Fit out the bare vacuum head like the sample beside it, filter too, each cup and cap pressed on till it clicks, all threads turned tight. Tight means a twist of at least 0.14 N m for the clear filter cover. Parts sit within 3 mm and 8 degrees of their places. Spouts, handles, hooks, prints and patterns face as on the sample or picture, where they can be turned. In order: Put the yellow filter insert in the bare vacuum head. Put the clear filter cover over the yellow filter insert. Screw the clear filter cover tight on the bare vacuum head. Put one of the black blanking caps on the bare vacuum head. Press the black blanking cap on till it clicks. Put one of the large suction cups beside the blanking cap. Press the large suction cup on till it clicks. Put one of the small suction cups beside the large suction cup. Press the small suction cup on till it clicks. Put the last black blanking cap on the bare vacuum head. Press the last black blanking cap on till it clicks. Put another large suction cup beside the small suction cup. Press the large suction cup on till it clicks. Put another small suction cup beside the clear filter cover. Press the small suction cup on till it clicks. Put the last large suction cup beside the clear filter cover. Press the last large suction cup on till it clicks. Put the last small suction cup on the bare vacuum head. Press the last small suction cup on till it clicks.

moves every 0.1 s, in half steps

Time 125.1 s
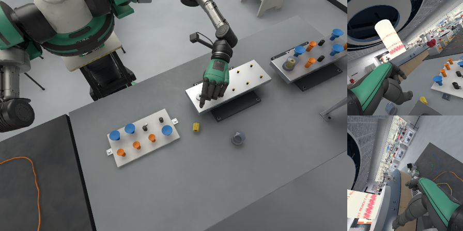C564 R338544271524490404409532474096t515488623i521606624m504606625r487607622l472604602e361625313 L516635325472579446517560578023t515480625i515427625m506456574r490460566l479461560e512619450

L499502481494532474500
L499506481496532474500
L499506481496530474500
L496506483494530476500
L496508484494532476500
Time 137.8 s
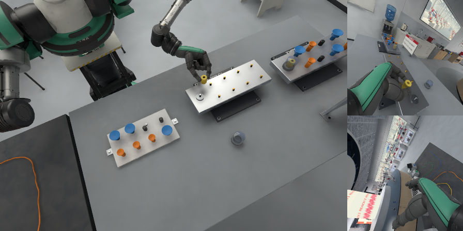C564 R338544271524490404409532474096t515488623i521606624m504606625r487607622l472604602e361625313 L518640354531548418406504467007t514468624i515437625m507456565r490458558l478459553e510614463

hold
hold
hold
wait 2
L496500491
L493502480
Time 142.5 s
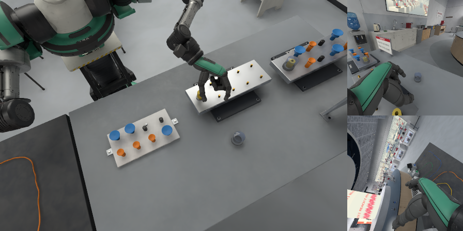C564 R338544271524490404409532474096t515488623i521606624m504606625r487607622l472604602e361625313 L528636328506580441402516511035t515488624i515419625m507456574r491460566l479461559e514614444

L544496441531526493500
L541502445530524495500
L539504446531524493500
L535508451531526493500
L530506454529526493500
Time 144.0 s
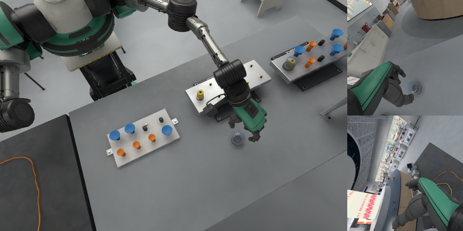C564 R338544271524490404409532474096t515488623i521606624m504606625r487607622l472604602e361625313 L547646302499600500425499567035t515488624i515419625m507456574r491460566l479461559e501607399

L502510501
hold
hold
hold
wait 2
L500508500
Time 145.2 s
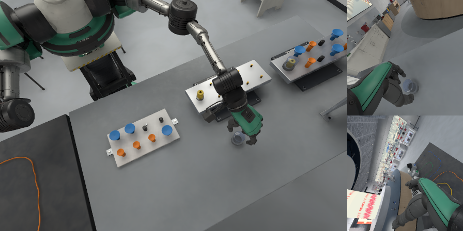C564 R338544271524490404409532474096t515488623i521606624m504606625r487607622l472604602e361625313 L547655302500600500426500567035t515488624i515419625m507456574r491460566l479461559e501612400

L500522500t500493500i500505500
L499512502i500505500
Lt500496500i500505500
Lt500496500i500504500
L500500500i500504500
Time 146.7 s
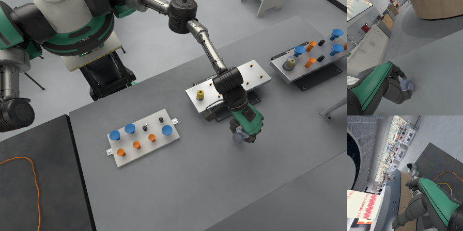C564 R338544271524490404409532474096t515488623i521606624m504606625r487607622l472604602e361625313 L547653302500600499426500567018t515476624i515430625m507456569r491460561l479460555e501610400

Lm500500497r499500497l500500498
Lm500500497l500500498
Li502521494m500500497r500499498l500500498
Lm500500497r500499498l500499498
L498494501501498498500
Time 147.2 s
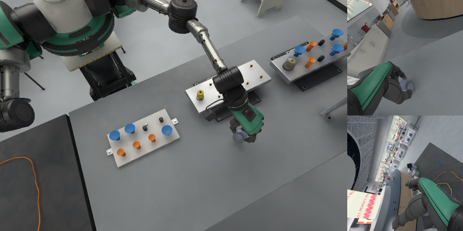C564 R338544271524490404409532474096t515488623i521606624m504606625r487607622l472604602e361625313 L547653302500600499426500567018t515476624i515429625m507456565r490460558l479459552e501610400

L494484507501496498500
L488464513500490500500m500499499r500498499l500499499
L484440523500482500500
L471420534500474500500
L459410547501468498500
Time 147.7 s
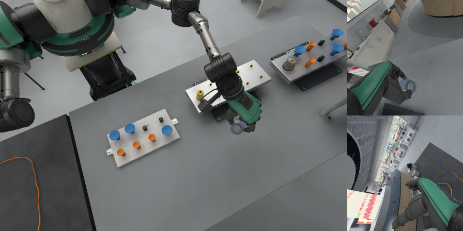C564 R338544271524490404409532474096t515488623i521606624m504606625r487607622l472604602e361625313 L543640307501600499417501556018t515476624i514429625m507455563r490458556l478458551e504606404

L447414561501462498500e521464540
L438430573501460498500
L429454583502460501500
L423476590502462501500
L426490588502466501500
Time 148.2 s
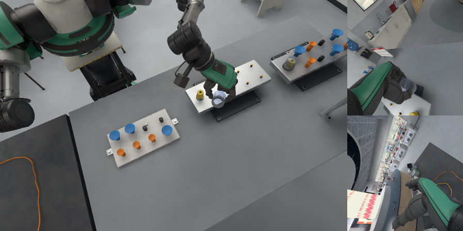C564 R338544271524490404409532474096t515488623i521606624m504606625r487607622l472604602e361625313 L528627324503600499404503528018t515476624i514429625m507455563r490458556l478458551e509601415

L431502581502472501500e512500534
L444510566502478501500e509500529
L456518549502486501500e507500522
L472524530504492501500e504498516
L488522513e502494509
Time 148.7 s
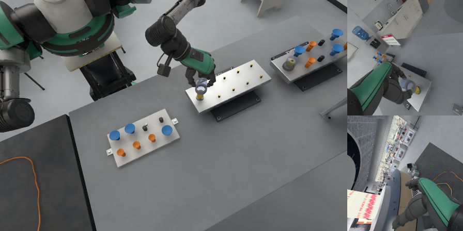C564 R338544271524490404409532474096t515488623i521606624m504606625r487607622l472604602e361625313 L515631339504600500401504511018t515476624i514429625m507455563r490458556l478458551e512602422

L495514505e501494504
L498508501
hold
hold
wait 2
L501504498
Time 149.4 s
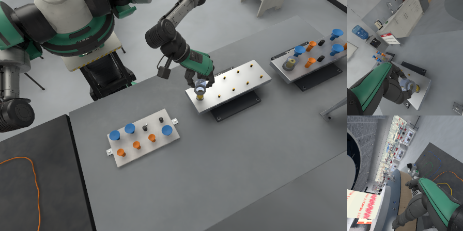C564 R338544271524490404409532474096t515488623i521606624m504606625r487607622l472604602e361625313 L515632340503600501401503511018t515476624i514429625m507455563r490458556l478458551e512601423

L503508497
L503510497
L501508498
L500510500
L500516500
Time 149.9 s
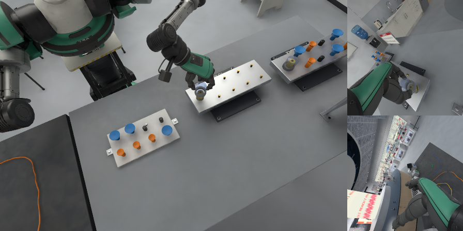C564 R338544271524490404409532474096t515488623i521606624m504606625r487607622l472604602e361625313 L515634339503600501401503512018t515476624i514429625m507455563r490458556l478458551e512602422

L500522500
L499524502
L499522502t501480494i504521494
L500520500
L500514500
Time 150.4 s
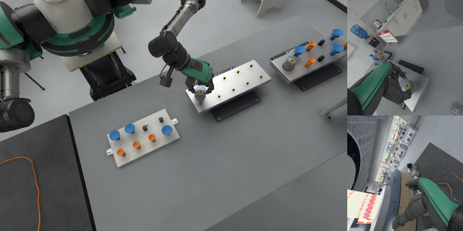C564 R338544271524490404409532474096t515488623i521606624m504606625r487607622l472604602e361625313 L515641339503600501401503512018t514476624i516429625m507455563r490458556l478458551e512604423

L500510500
L500508500
L500508500
hold
hold
hold
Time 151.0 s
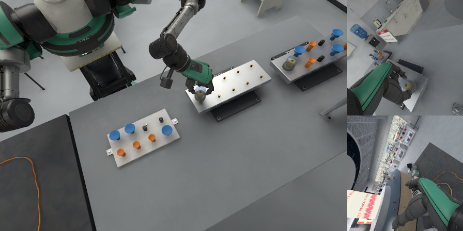C564 R338544272524490404409532474096t515488623i521606624m504606625r487607622l472604602e361625313 L515642339503600501401503511018t513475624i516429625m507455563r490458556l478458551e512605423

L500504500500528500500
L500504500502558501500t504480495
L500504500504588501500e512498580
L500504500504606501500
L500502500504616501500
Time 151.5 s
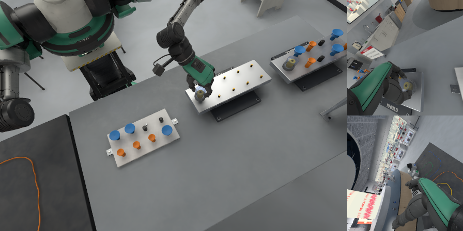C564 R338544272524490404409532474096t515488623i521606624m504606625r487607622l472604602e361625313 L515642339503600502420502559019t514477624i516430625m507455563r490458556l478458551e514605436

L501504498504618501500
L501504498502616501500
L501502498502614501500
L501504496501614502500i502518495e501502498
L503504497501614502500
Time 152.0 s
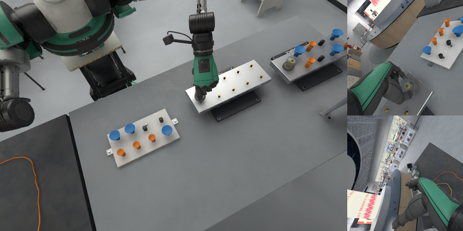C564 R338544272524490404409532474096t515488623i521606624m504606625r487607622l472604602e361625313 L515642340503600502505498600020t516478625i516432625m507455563r490458556l478458551e514607445

L503502497502614501500
L501504496504616501500
L502504494504618501500
L502504494503618503500t497476493i502516495
L502502494501606502500e475492390
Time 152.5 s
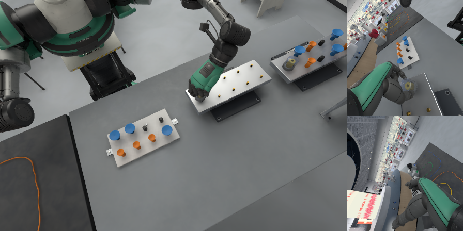C564 R338544272524490404409532474096t515488623i521606624m504606625r487607622l472604602e362625313 L515642340503600501586496552020t520478625i516432625m507455563r490458556l478458551e513608426

L500502494502588501500t496480495i501514496
L500502494502558501500t498492499i500506499
L498502493502528499500t500501500i500501500
Lt499502500i500499500
L500502494500498500500t498502500i500499500
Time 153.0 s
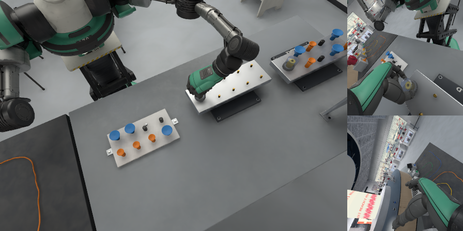C564 R338544272524490404409532474096t515488623i521606624m504606625r487607622l472604602e361625313 L515642340503600501599497511023t522480625i516431625m507455563r490458556l478458551e509607413

L501502496498474499500t498502500i500498500
L500500498498444500500t498503500i500496500m500500501
L500498502496416499500t497504499i500493500m500501505r500502503l500501501e528506592
L500498502496396501500t495504499m500502507r500502506l501502505
L500498502494384500500t496501500m500502508l500502504
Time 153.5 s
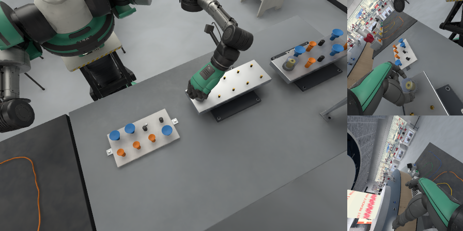C564 R338544271524490404409532474096t515488623i521606624m504606625r487607622l472604602e361625313 L515643339504600502581496559030t518485624i516424625m507456567r490459559l478459552e513608428

L498498501494382500500i499498500m499500506l501502506
L498498501494384500500r500500502e503486585
L498498499494386500500m500499502r500500502l501501504
L498496499494386498500r500500502l500500502
L498498499496388499500m500500501r500500502
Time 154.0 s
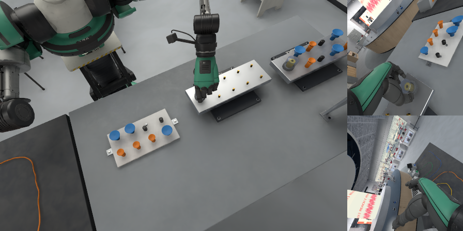C564 R338544271524490404409532474096t515488623i521606624m504606625r487607622l472604602e361625313 L515642339503600501504499600031t516485625i515422625m506456573r490460563l479461559e514606446

L500500500496386501500r500500502
L501500498496384501500
L501500498496380499500e500490428
L501498498496380499500t499499500
L500498500497394497500t499495500i500505501
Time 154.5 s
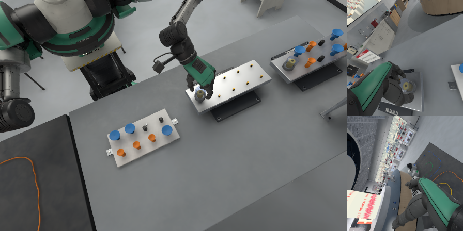C564 R338544271524490404409532474096t515488623i521606624m504606625r487607622l472604602e361625313 L515642339502600500413502550031t515485625i515422625m506456574r490460566l479461559e514604434

L500498500498414499500
L499500502502444501500t500495500
L499500502502472501500t500495500i500506500
Lt500496500i500507500
Lt500495500i500502500
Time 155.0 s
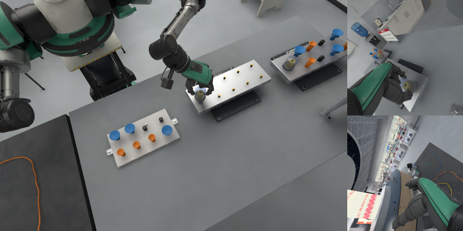C564 R338544271524490404409532474096t515488623i521606624m504606625r487607622l472604602e361625313 L515642339503600500400503509022t515479625i515427626m506456574r490460566l479461559e512605423

Lt500495500i500501499
L498500501502508501500t500498500i500506499
L500500500502530501500t501491498i502515497m500500499r500500499l500500499e506496526
L500500500502560501500t501484495i503523494m500500497r500500497l501500497
L499498502502588501500t502479493i504526492
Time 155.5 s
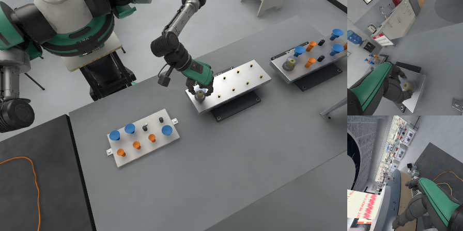C564 R338544271524490404409532474096t515488623i521606624m504606625r487607622l472604602e361625313 L515642339503600501404502528018t515476625i515430626m506456573r490460564l479461558e513604428

L499498502504608501500i503523493m500500497r500500497l501499497e509502591
L499498502504616501500t501478494m500500497r500500497l501500497
L500498500502618501500m500500497l500500498
L502498501502616501500m500500497r500500497l500500498
L502498501502614501500
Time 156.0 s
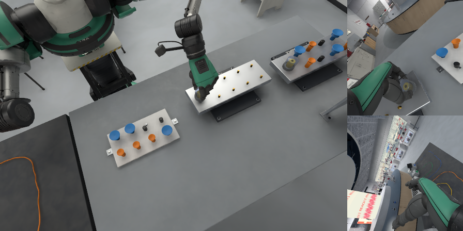C564 R338544272524490404409532474096t515488623i521606624m504606625r487607622l472604602e361625313 L515643339503600502459500591018t516478625i516432625m506456568r491460560l479461555e514606445

L504498499502612501500i502520494m500500497r500499497l500499498e500502492
L505498497501612502500
L505498497503614503500t498477493m500500497l500499498
L505498497504616501500t495476493r499499499
L505498495504618501500
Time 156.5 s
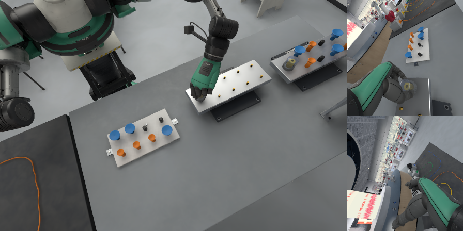C564 R337544272524490404409532474096t515488623i521606624m504606625r487607622l472604602e361625313 L515643340504600501561497579018t520478625i515433625m506456564r490459557l479459552e514608436

L503498495504616501500t493476493m500499499r499499499l500499499e482494384
L504498493504604501500
L504498493502584501500t494481495i503516495r500499499
L503498490502554501500t497493499i501506499r500499500
Lt500501500i500501500m500501501r500500501l500501501
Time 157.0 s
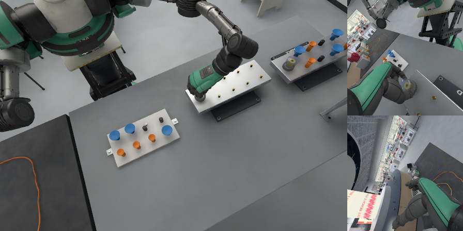C564 R338544272524490404409532474096t515488623i521606624m504606625r487607622l472604602e362625313 L515643340503600500599497513019t522478625i516432625m506455563r490458556l478458551e509607415

Lt499502500i499500500r500501501
L500498494501496498500t497502500i499499500
L499498496500472500500t498502500i500499500
L500498498498442500500t497504500i500495500m500500501r500500501
L500498502498412500500t494506500i500492500m500500505r500501504l501501504e526504591
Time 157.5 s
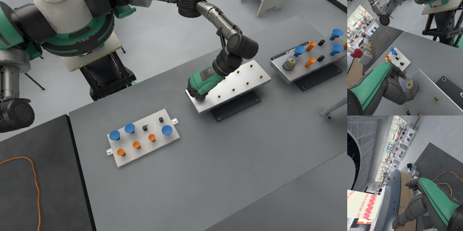C564 R338544271524490404409532474096t515488623i521606624m504606625r487607622l472604602e361625313 L515642339503600501596497529025t522483625i515429626m506456564r490459557l478459552e511607418

L499500504496394499500t493505499m500500506l501501503
L499498504496384501500t495501500m500500506
L500498502494382500500m500500505r500500502l501501503
L498498499494384500500t499498500m500500504r500500502
L498500499494386500500r500500502e500484558
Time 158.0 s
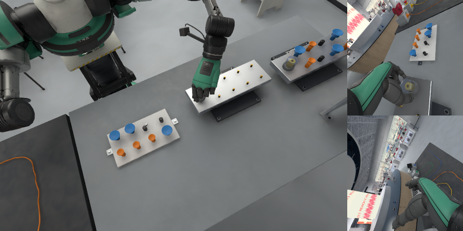C564 R338544271524490404409532474096t515488623i521606624m504606625r487607622l472604602e361625313 L515642339504600501531498595031t515486625i515422626m506457573r490460562l479461557e514607442

L498500499496386501500r500500502l500500502
L498498499496386501500r500500502
L498498499496386501500r500500502
L501498498496384499500r500500502l500500501
L501500498496382499500e499490425
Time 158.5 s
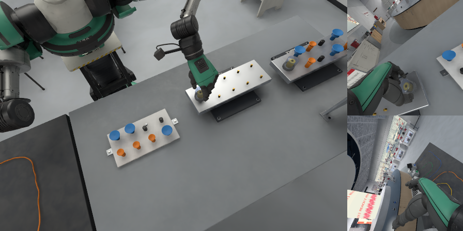C564 R338544271524490404409532474096t515488623i521606624m504606625r487607622l472604602e361625313 L515642339502600501447501585031t515485624i515422626m506456574r490460565l479461559e514605442

L501500498496380499500t500499500i500502500
L500498500498394499500t500495500i500506500
L499500502500416500500
L499500502502448499500t500495500i500506500
L499500502502476499500t500496500i500506500
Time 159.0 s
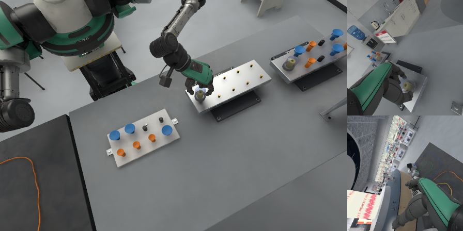C564 R338544271524490404409532474096t515488623i521606624m504606625r487607622l472604602e361625313 L515642339503600500401503512024t515480624i515427626m506456574r490460566l478461559e512604424

L499500502t500496500i500501500
Lt500496500
Lt500495500
L499500502502508501500t500495500
L499500502502532501500t500496499i500508498e508494533
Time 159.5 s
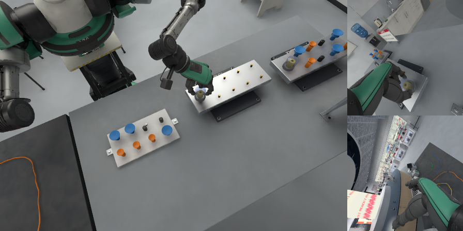C564 R338544271524490404409532474096t515488623i521606624m504606625r487607622l472604602e361625313 L515642339503600501401503511019t515476625i515426626m506456574r490460566l478461559e512604423

L501500502502562501500t501489497i502517496m500500498r500500497l501499498
L501500502502590501500t501481494i503524493m500500497
L499500502504608501500t500479494i503522494m500500497r500500497l501499497
L499498502504618501500t500478493m500500497r500500497
L501498502504620501500m500500497r500500497l500500498e500500572
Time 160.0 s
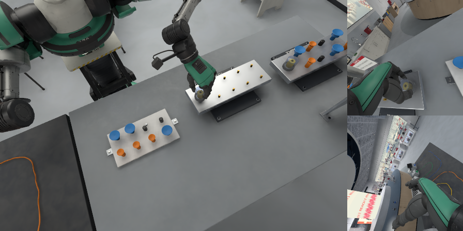C564 R338544272524490404409532474096t515488623i521606624m504606625r487607622l472604602e361625313 L515643339503600502435500576017t517476624i515431625m506456570r490460562l479460556e514605441

L504498501502616501500t499479494m500500497r500500497l500500498
L504498499502614501500m500500497r500500497l500500498
L505498497501612502500
L505498497501614502500t497477494i503518495m500500497r500499497l500499498
L505498497501616502500
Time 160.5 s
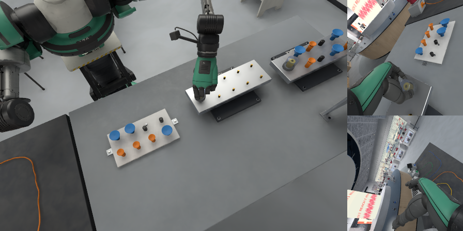C564 R338544272524490404409532474096t515488623i521606624m504606625r487607622l472604602e361625313 L514643340503600502517497598018t519478625i515433625m506456566r490460559l479460554e514606443

L505498495502618501500
L506498493502618501500t495477493m500499498r499499499l500499498e490500396
L504498493502616501500e483490384
L504498493502602501500
L503498490502582501500t494482496i500513497r500499499
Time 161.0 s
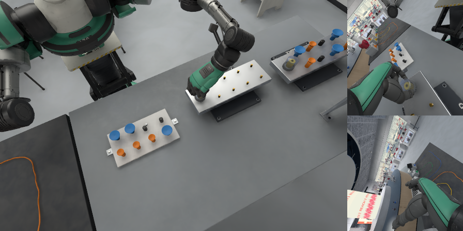C564 R338544272524490404409532474096t515488623i521606624m504606625r487607622l472604602e362625313 L515642341503600501592497540018t520477625i517432625m506455563r490458557l478459551e512607421

L501498490502552501500t498494499i500505499r501500500
Lt500501500i500501500m500500501l500500501
Lt498502500i501500500r500501501
L500498492501494498500t497502500i500499500
L500500494498468499500t498502500i500498500
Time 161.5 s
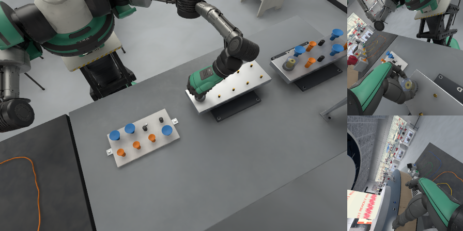C564 R338544271524490404409532474096t515488623i521606624m504606625r487607622l472604602e361625313 L515642339503600501599497512023t522481625i517430626m506455564r490459557l478459552e509606413

L499498498498438500500t497505500i500495500m500501501r500500501l500501501
L500498502496410499500t494505500i499493500m500501505r500500503l500500503e527504596
L499498502496394499500t493504499m500500506r500501503l501502505
L500498502494384500500t496501500m500500506l501500503
L499498502494382500500i499498500m500500505r500501505
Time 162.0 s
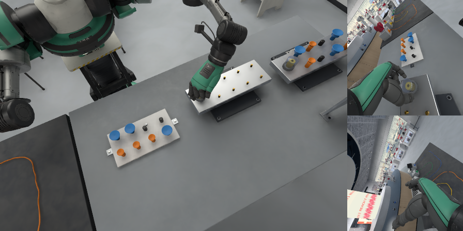C564 R338544271524490404409532474096t515488623i521606624m504606625r487607622l472604602e361625313 L515642339504600502564496577032t515486624i516423626m506456570r490459560l478460556e514607434

L500498500494384500500t500499500m500501504l500500502
L498500499494386500500m500500503r500500504e498484555
L498500499494388500500r500500502
L498498499496388499500r500500502l500500501
L498498499496386499500
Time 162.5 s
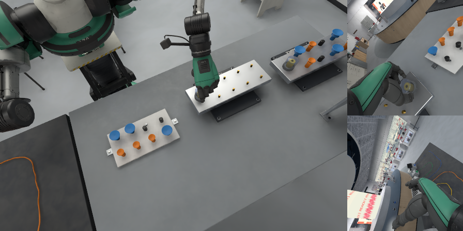C564 R338544272524490404409532474096t515488623i521606624m504606625r487607622l472604602e361625313 L515643339503600501472500596031t515485625i515422626m506456574r490460565l478460558e514604446

L499498498496382499500l501500501
L501500498496380499500e499490423
L502500499496382499500t500498500i500502500l501501501
L502498501498398499500t500495500i500505500
L500498500498418499500i500505500
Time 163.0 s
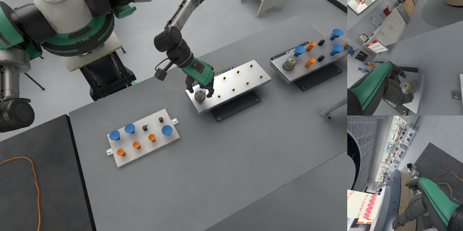C564 R338544271524490404409532474096t515488623i521606624m504606625r487607622l472604602e361625313 L515642339503600500405503531028t515484625i515424626m506456574r490460566l479461559e513603429

L499500502500450500500t500495500i500506500
L499500502502478501500t500496500i500506500
L499500502t500496500i500501500
Lt500496500
Lt500495500
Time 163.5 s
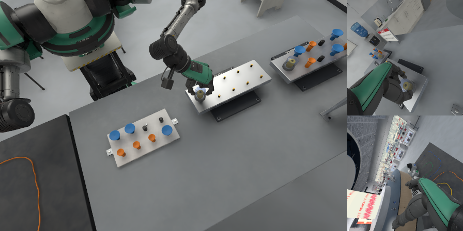C564 R338544271524490404409532474096t515488623i521606624m504606625r487607622l472604602e361625313 L515642339503600500400503509021t516478625i515427626m506456574r490460566l479461559e512603423

Lt500495499i500508499r500500499
L500500500500502500500t500488497i501517496m500500497r500500497l500500498
L500500500500522500500t501481494i503524493e505492522
L499500502502550501500t501480494i503524493m500500497r500500497l501500497
L499500504504580501500t501479494m500500497r500500497
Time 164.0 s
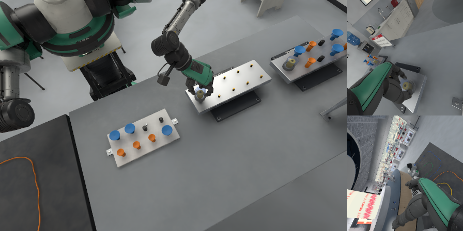C564 R338544271524490404409532474096t515488623i521606624m504606625r487607622l472604602e361625313 L515642339503600501405502531017t516476624i515430625m507456571r490460563l479461557e513602427

L499498502504602499500m500500497r500500497l501499498
L499498502502616499500m500500497r500500497l500500498
L501498502502620501500i503521494m500500497r500500497l500500498e501504577
L503498503502618501500
L504498501502614501500t499478494m500500497r500499497l500499498
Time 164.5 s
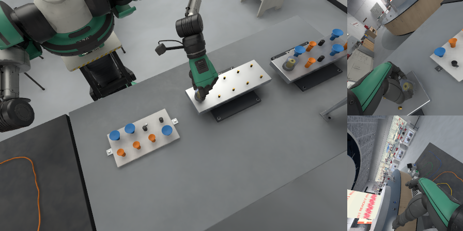C564 R338544272524490404409532474096t515488623i521606624m504606625r487607622l472604602e361625313 L514643339503600502472499596018t518477624i515432625m507456567r491460559l479461554e514604445

L504500499502612501500
L507498498502612501500m500500497l500499498
L507498498501614502500
L505498495503616503500t495477493i503519494m500499498r499499499l500499499e499504423
L505500495504618501500
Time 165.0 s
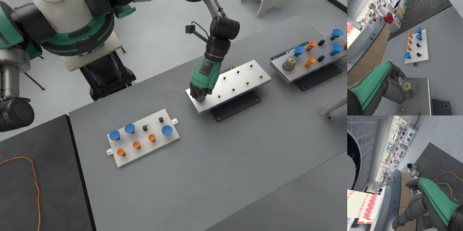C564 R338544272524490404409532474096t515488623i521606624m504606625r487607622l472604602e361625313 L515643340503600502563497577019t520478625i515432625m507456563r490459557l478459551e514607438

L504498493502620501500
L504498493502610501500t493477493r500498499
L504498491502592501500t495478494i502518495r500499499
L503498490502562501500t496489498i501509498
L501498490500532500500t500501500i500501500r500501500e486484459
